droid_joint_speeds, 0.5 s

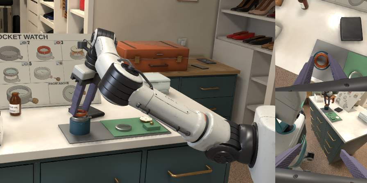R joints 127 63 -66 101 -28 93 -18, 275 -155 290, -2 75 -66, 100 0 -3, 128. L joints 33 123 -28 89 -76 84 42, 300 681 84, 17 29 -94, 85 -52 0, 45. Torso joints 203. Base. Camera -938 374 527, 96 9 -28, 12 -99 7

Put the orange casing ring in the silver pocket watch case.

[0.00, 0.00, 0.00, 0.00, 0.00, 0.00, 0.00, 0.00, 0.03, 0.00, -0.05, 0.04, -0.01, -0.03, 0.02, 0.69, 0.000, 0.000, 0.000, 0.000]
